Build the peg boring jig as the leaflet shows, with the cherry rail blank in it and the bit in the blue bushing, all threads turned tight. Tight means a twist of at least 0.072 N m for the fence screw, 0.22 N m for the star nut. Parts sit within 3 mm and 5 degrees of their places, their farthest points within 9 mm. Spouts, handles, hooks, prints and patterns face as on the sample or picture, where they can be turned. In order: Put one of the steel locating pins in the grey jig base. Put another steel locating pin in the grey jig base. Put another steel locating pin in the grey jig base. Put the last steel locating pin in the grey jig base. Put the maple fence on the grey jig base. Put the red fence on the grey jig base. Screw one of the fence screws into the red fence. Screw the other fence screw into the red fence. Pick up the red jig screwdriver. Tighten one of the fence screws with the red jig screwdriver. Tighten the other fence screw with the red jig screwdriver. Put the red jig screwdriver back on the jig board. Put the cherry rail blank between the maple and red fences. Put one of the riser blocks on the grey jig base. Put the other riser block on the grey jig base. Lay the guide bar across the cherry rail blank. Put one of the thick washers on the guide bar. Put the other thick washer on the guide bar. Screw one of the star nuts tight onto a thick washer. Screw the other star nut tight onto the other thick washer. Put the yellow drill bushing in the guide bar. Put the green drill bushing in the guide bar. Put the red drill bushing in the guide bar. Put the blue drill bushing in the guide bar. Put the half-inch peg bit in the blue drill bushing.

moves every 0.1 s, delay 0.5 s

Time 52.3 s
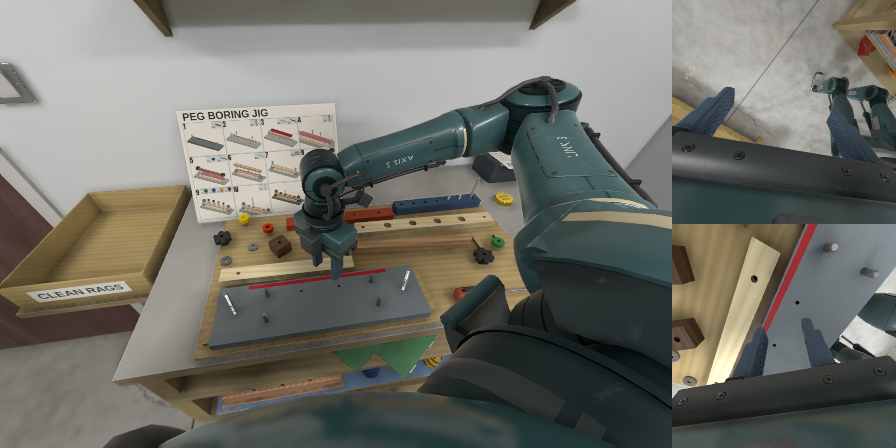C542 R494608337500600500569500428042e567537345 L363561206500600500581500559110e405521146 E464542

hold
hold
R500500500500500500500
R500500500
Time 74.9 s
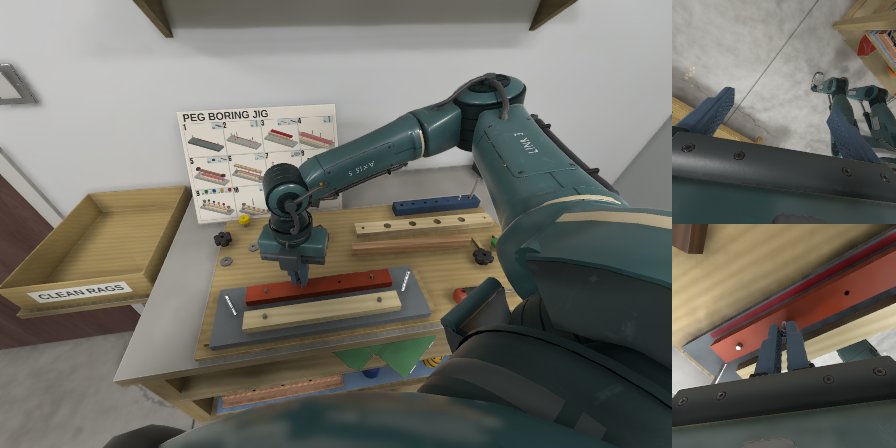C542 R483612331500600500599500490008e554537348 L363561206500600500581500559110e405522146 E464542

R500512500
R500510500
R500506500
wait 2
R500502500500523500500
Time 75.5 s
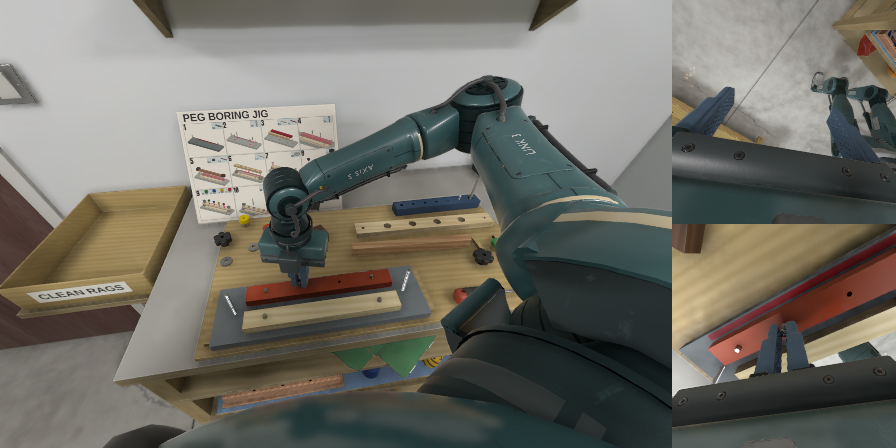C542 R483614331500600500599500490008e553538348 L363561206500600500581500559110e405522146 E464542

R500502500500545500500e498500500
R500501500500555500500
R500501500500556500500
R500501500500557500500
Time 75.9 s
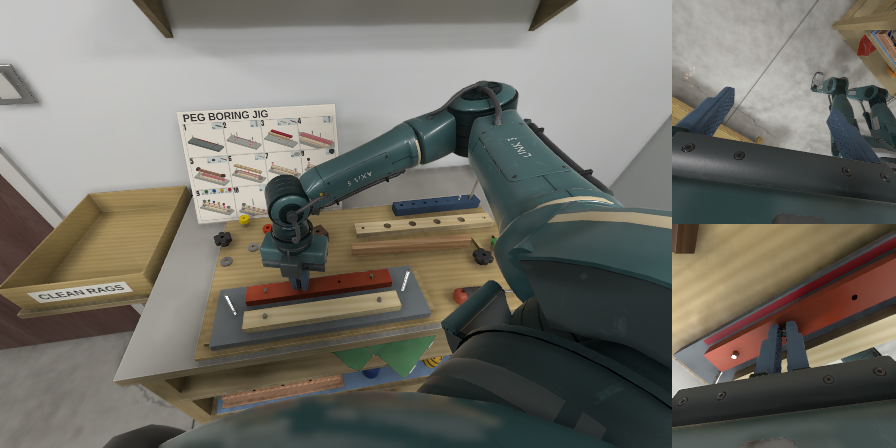C542 R483616332499600500599501490008e553539348 L363561206500600500581500559110e405522146 E464542

R500501500500557500500e499500500
R500501500500557500500
R500501500500556500500
R500501500500556500500
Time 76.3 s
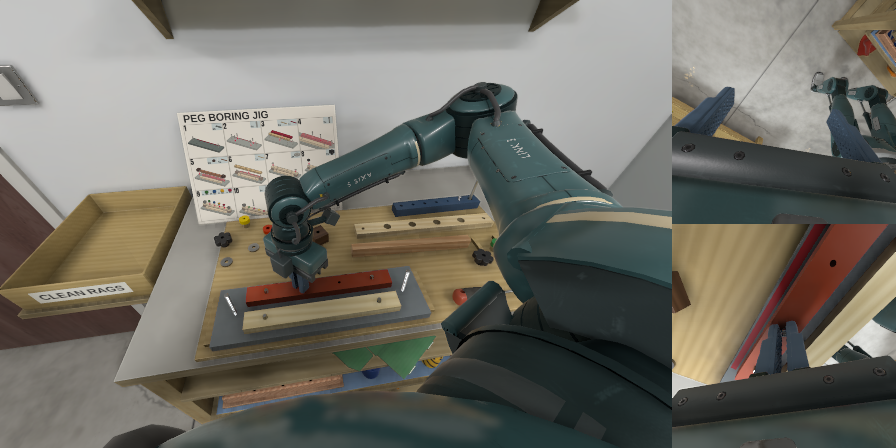C542 R483617331499600500576501435008e553540348 L363561206500600500581500559110e405522146 E464542

R500501500500556500500e500500500
R500501500500556500500
R500501500500556500500
R500500500500557500500
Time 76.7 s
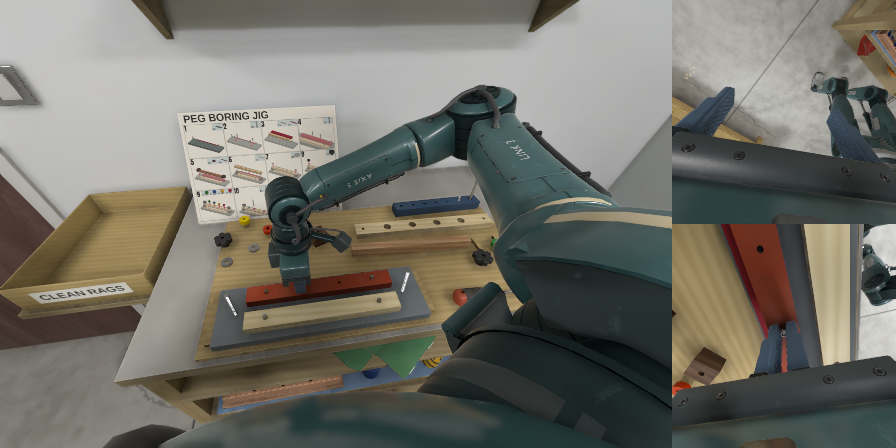C542 R483617331499600500503500400008e553540348 L363562206500600500581500559110e405522146 E464542

R500500500500556500500e500500500
R500500500500556500500
R500500500500556500500
R500500500500556500500
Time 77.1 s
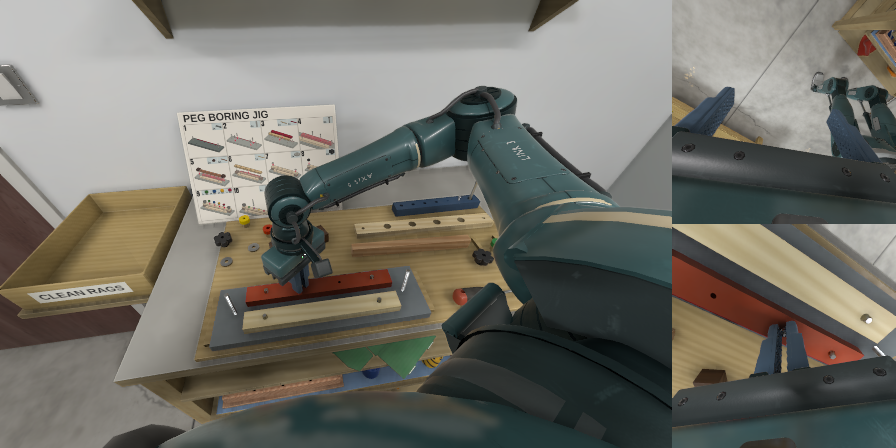C542 R483617331499600500430500429008e553541348 L363561206500600500581500559110e405522146 E464542

R500500500500556500500e500499500
R500500500500556500500
R500500500500552500510
R500500500500534500507
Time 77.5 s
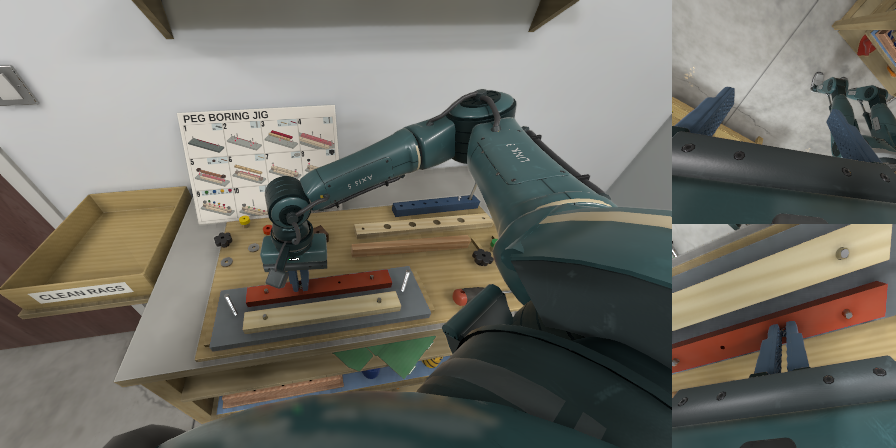C542 R483617331499600500400499503008e554542348 L363562206500600500581500559110e405522146 E464542

hold
hold
hold
hold
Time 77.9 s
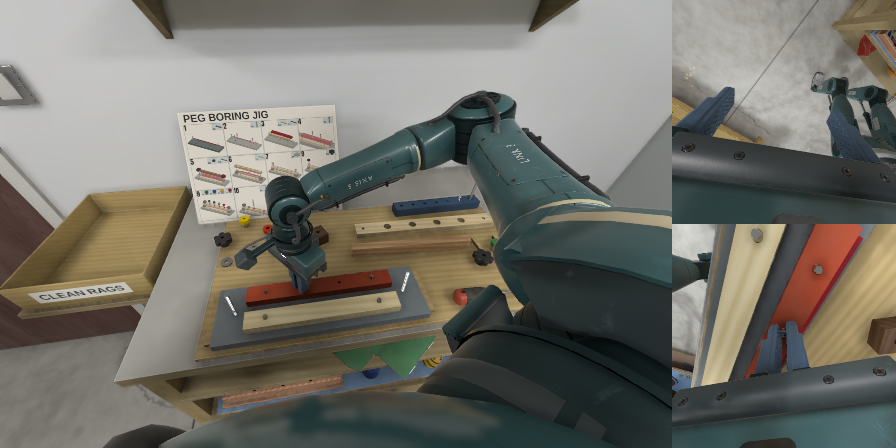C542 R483617331499600500433499574008e554542348 L363561206500600500581500559110e405522146 E464542

R500500500500477500500
R500500500500454500500
R500500500500443500500e500497500
R500500500500443500500
R500500500500443500500
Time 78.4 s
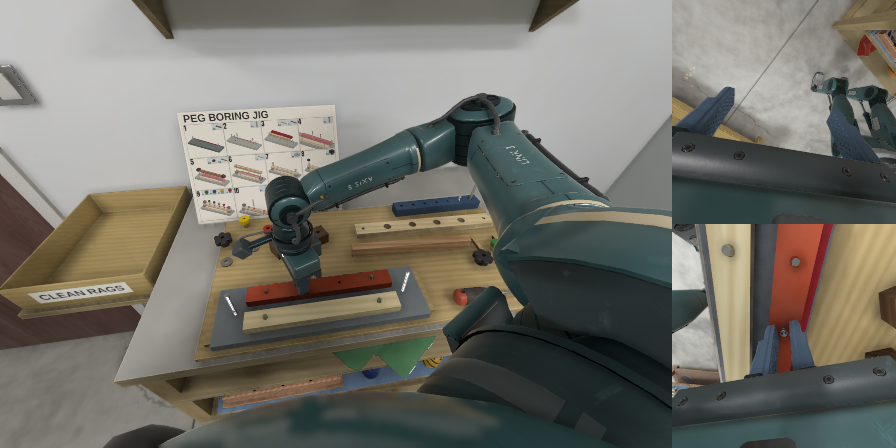C542 R483617331499600500449499586015e554543348 L363561206500600500581500559110e405522146 E464542

R500500500500443500500e499495500
R500500500500443500500
R500500500500442500500
R500500500500442500500
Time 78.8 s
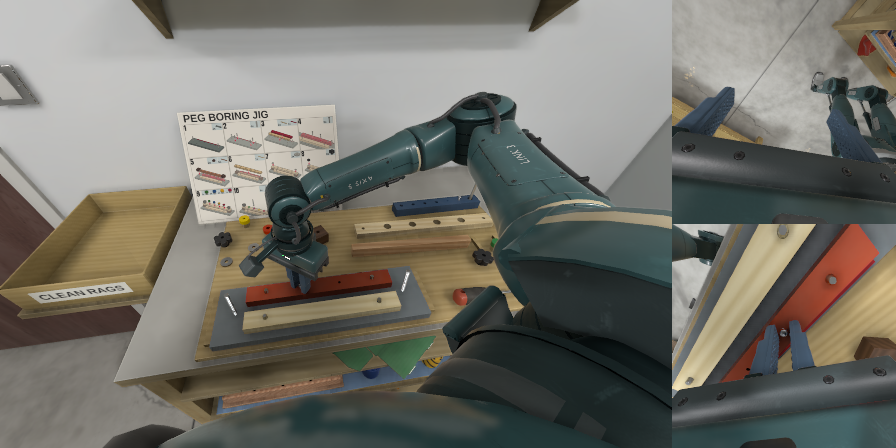C542 R483617331499600500408499539015e554543348 L363561206500600500581500559110e405522146 E464542

R500500500500443500500
R500500500500443500500e499496500
R500500500500443500500
R500500500500443500500
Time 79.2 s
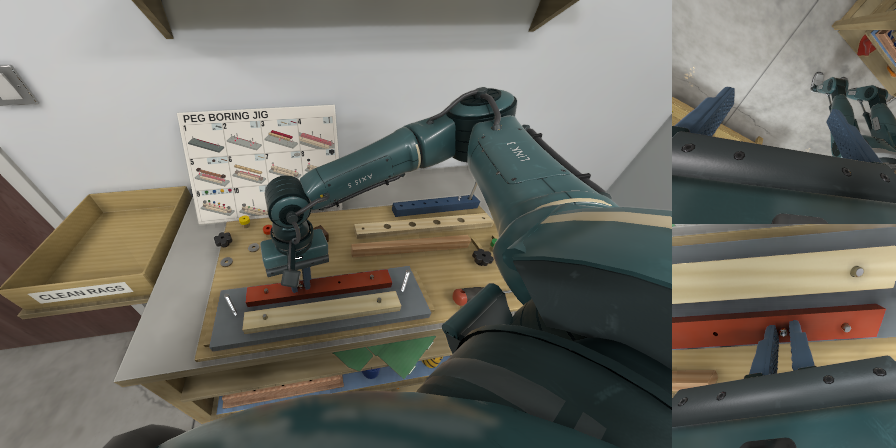C542 R483617331499600500409500459015e553541348 L363561206500600500581500559110e405522146 E464542

R500500500500443500500
R500500500500443500500e499496500
R500500500500442500500
R500500500500442500500
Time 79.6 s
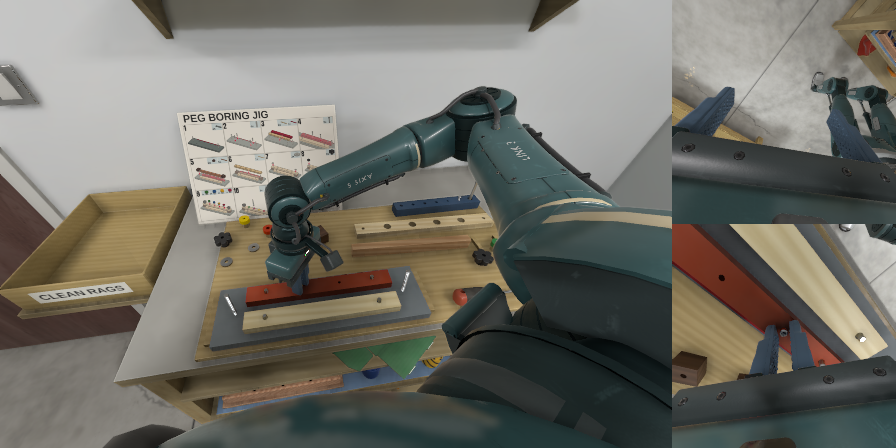C542 R483617331500600500469500405015e553541348 L363561206500600500581500559110e405522146 E464542

R500500500500443500500
R500500500500443500500
R500500500500443500500e500496500
R500500500500443500500
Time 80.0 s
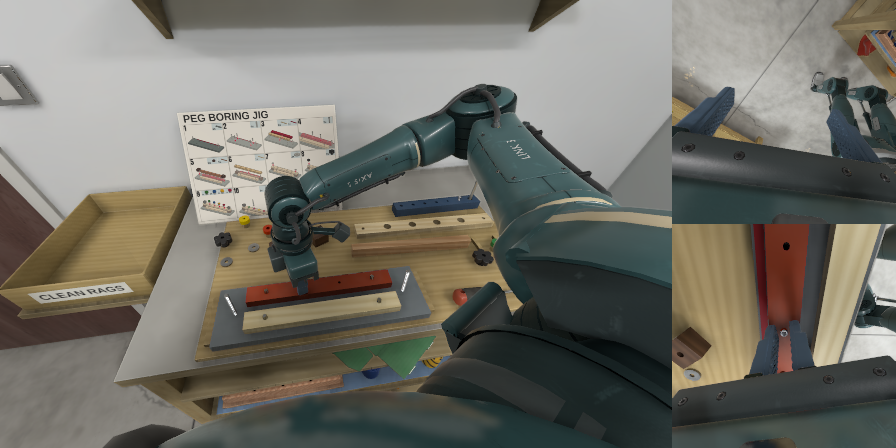C542 R483617331500600501549501413015e553540348 L363562206500600500581500559110e405522146 E464542

R500500500500443500500
R500500500500442499500
R500500500500442499500
R500500500500443500500e500497500
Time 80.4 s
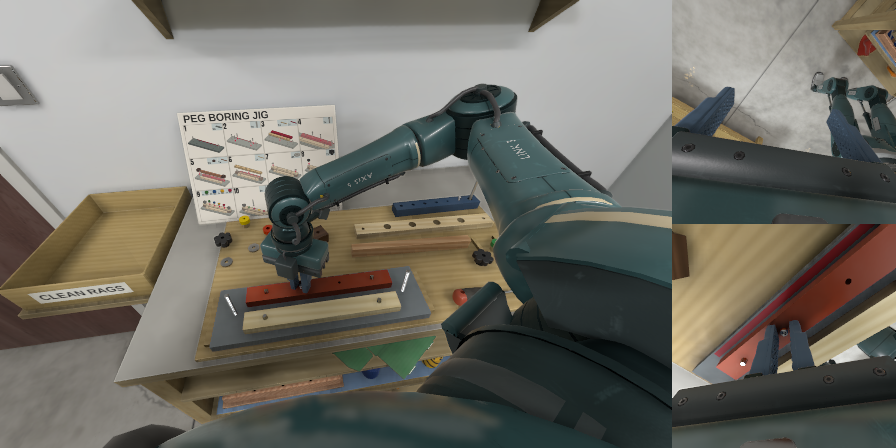C542 R483617331499600501598501478015e553540348 L363562206500600500581500559110e405522146 E464542

R500500500500443500500
R500500500500443500500
R500501500500447500500
R500500500500466500500
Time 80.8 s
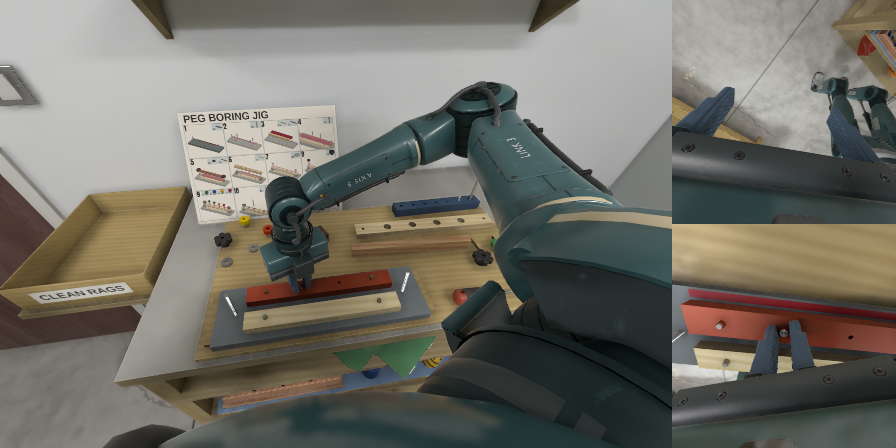C542 R483617331500600501582500558015e553539348 L363562206500600500581500559110e405522146 E464542

R500500500500486499500
hold
R500500500500500500485
hold
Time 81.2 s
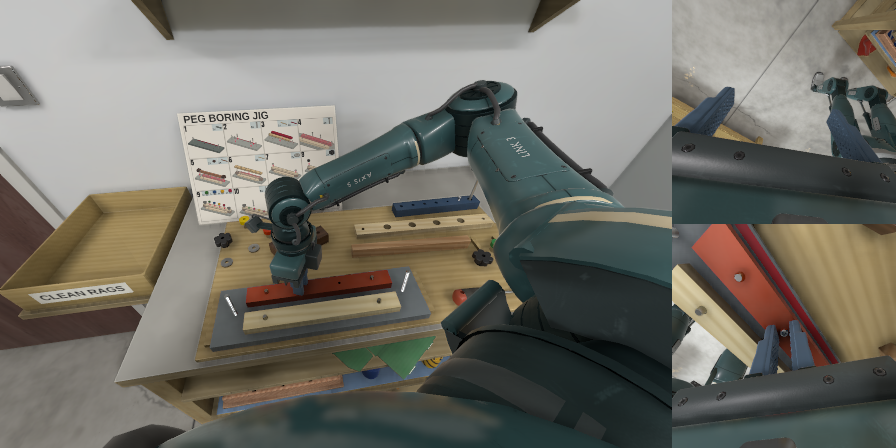C542 R483617331499600501513500599015e553539348 L363562206500600500581500559110e405522146 E464542

hold
hold
hold
hold
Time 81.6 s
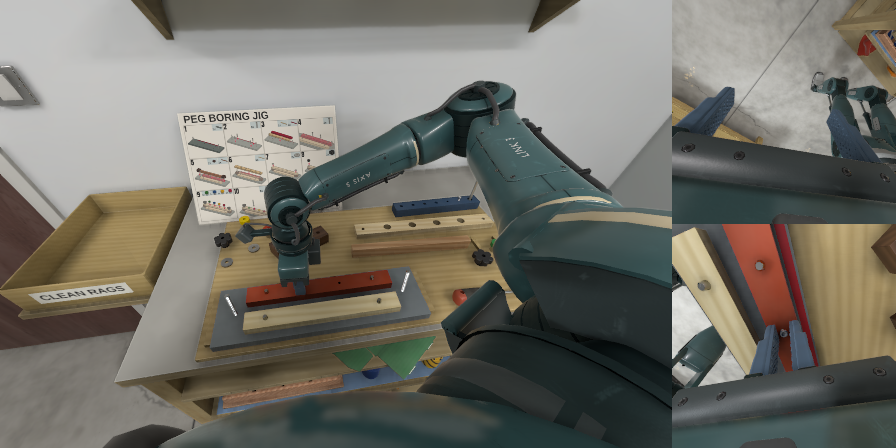C542 R483617331500600500492500600014e552539348 L363562206500600500581500559110e405522146 E464542

R500500500500524500500e500497500
R500500500500547500500
R500500500500556500500
R500500500500557500500
R500500500500557500500e500499500
R500500500500557500500
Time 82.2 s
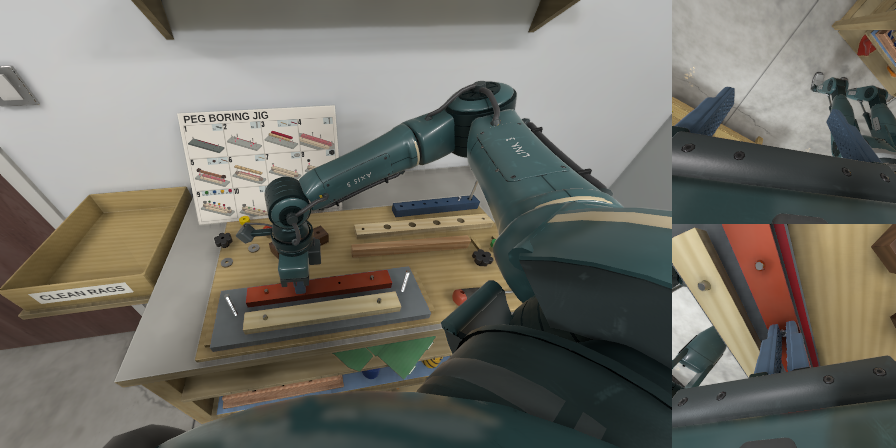C542 R483617331500600500492500600008e553539348 L363562206500600500581500559110e405522146 E464542

R500500500500557500500
R500500500500558500500
R500500500500558500500e500500500
R500500500500557500500
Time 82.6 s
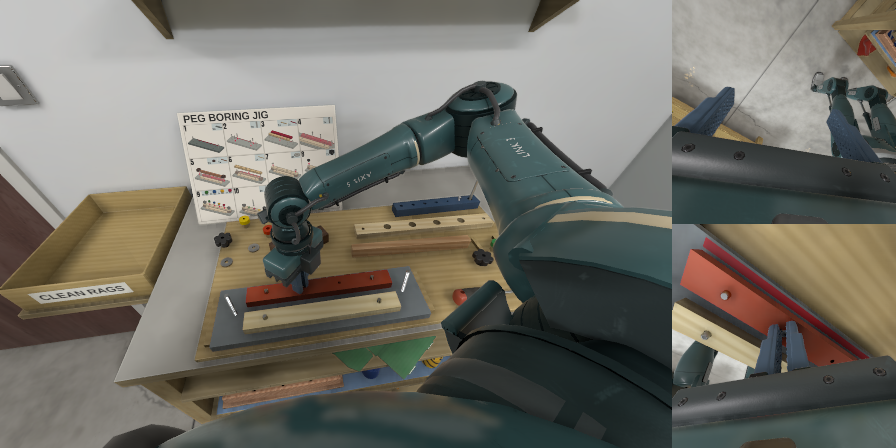C542 R483617331500600500561500579008e553539348 L363562206500600500581500559110e405522146 E464542

R500500499500557500500
R500500500500557500500
R500500500500558500500e500498500
R499500500500558500500
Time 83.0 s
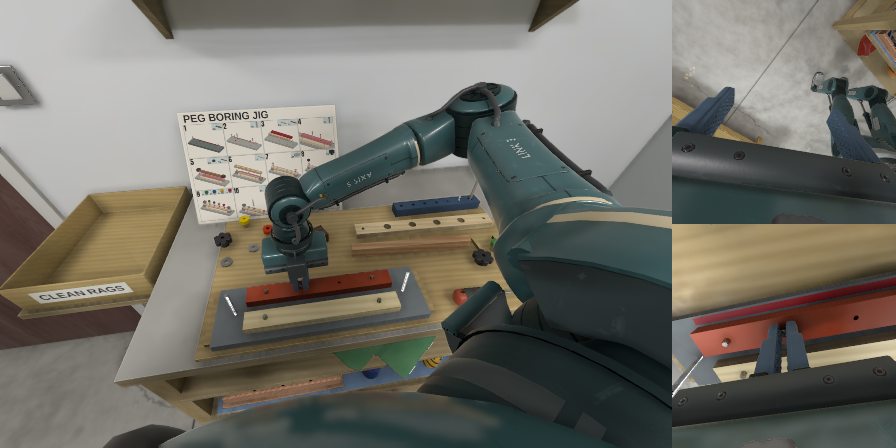C542 R483617331500600500600500508008e553540348 L363562206500600500581500559110e405522146 E464542

R499500500500557500500
R499500500500557500500
R499500500500558500500
R499500500500558500500e500501500
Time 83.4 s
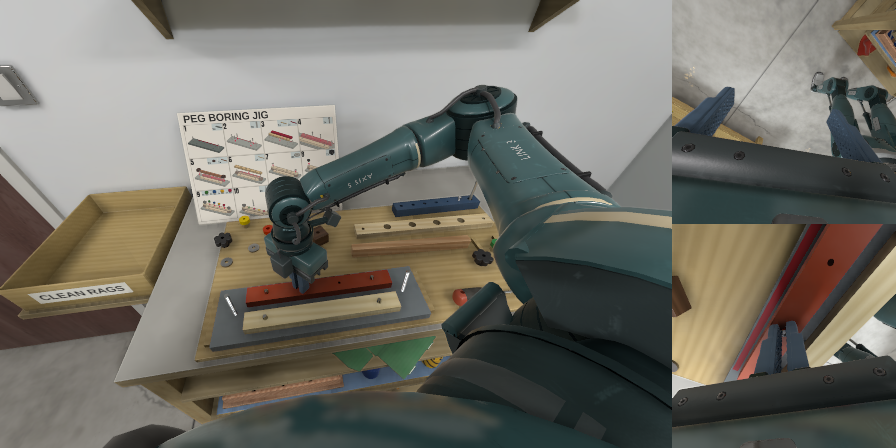C542 R483617331500600500573501432008e553541348 L363562206500600500581500559110e405522146 E464542

R499500500500557500500
R499500500500557500500
R500500500500557500500e501501500
R500500500500557500500
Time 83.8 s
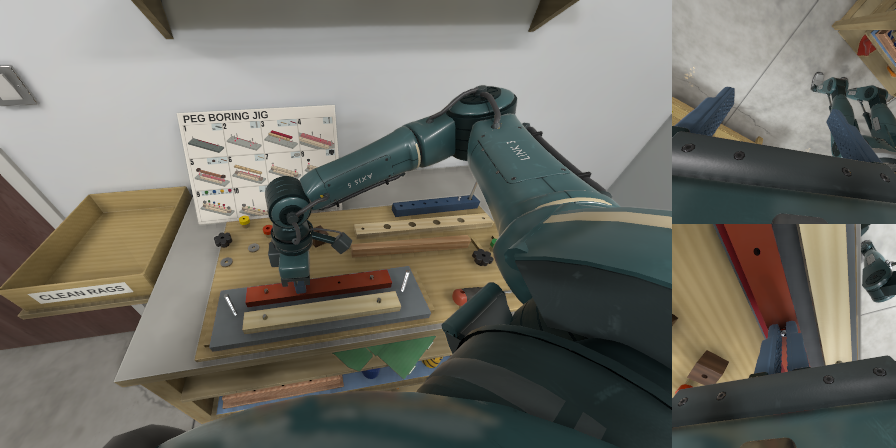C542 R483617331500600500499500400008e553541348 L363562206500600500581500559110e405522146 E464542

R500500501500558500500
R500500501500558500500e501501500
R500500501500558500500
R500500500500557500500
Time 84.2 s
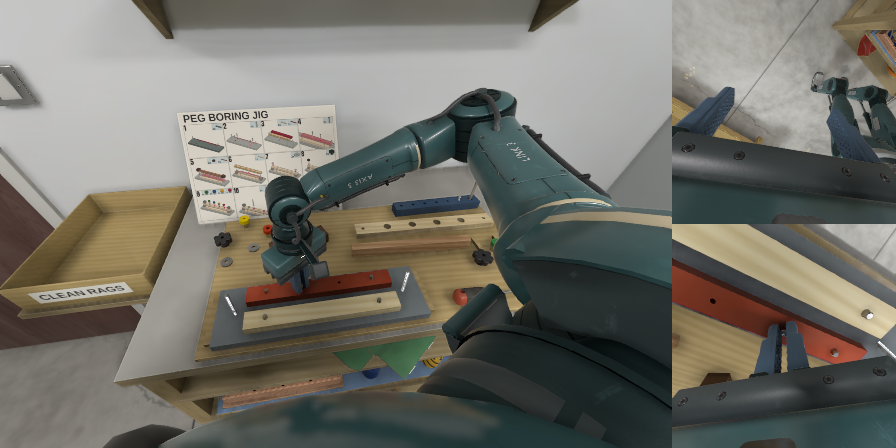C542 R483617331500600500425500434008e554542348 L363561206500600500581500559110e405522146 E464542

R500500500500557500500e500501500
R500500500500554500510
R500500500500535500507
hold
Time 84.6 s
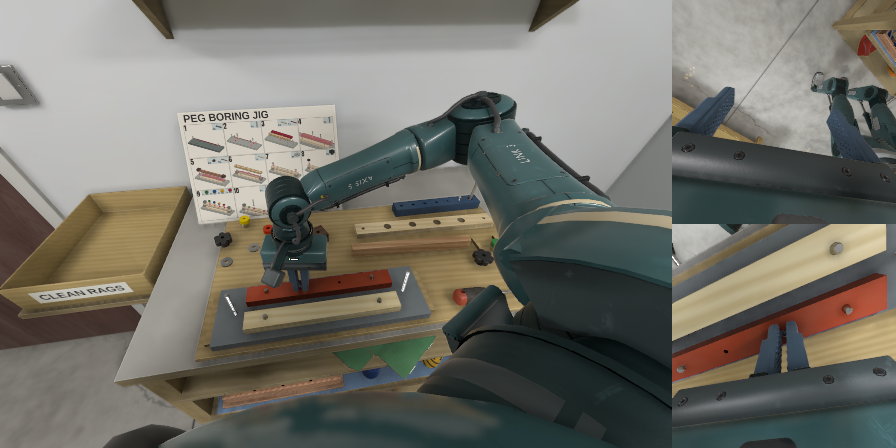C542 R483617331499600500401499511008e554542348 L363561206500600500581500559110e405522146 E464542

R500500500500502500500
hold
hold
R500500500500477500500
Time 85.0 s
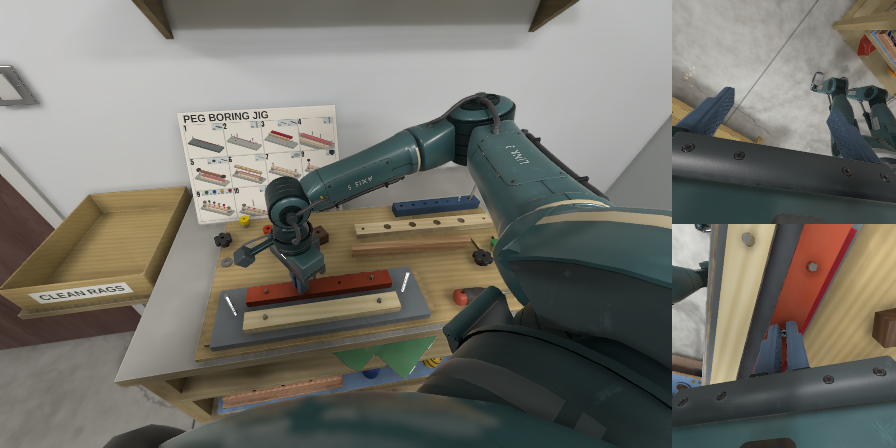C542 R483617331499600500440499580009e554543348 L363562206501600500581500559110e405522146 E464542

R500500500500453500500
R500500500500443500500e500497500
R500500500500443500500
R500500500500443500500
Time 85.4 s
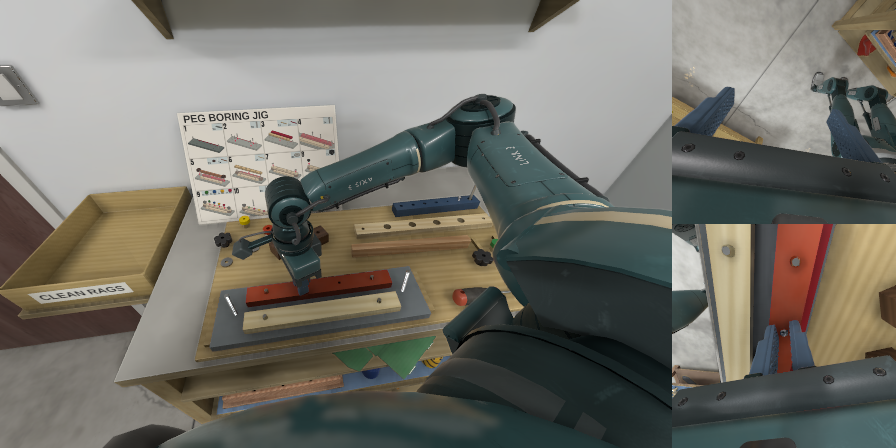C542 R483617331499600500450499586015e554543348 L363562206500600500581500559110e405522146 E464542

R500500500500443500500e499495500
R500500500500443500500
R500500500500442500500
R500500500500442500500
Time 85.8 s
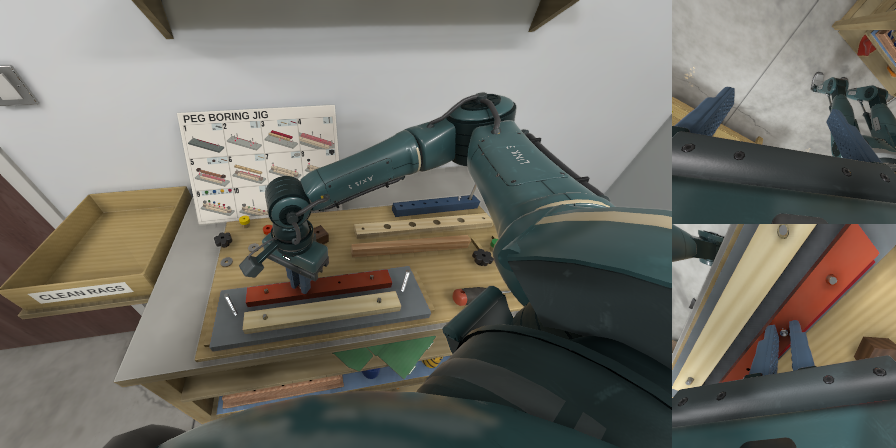C542 R483617331499600500408499540015e554543348 L363561206500600500581500559110e405522146 E464542

R500500500500443500500
R500500500500443500500e499496500
R500500500500443500500
R500500500500443500500
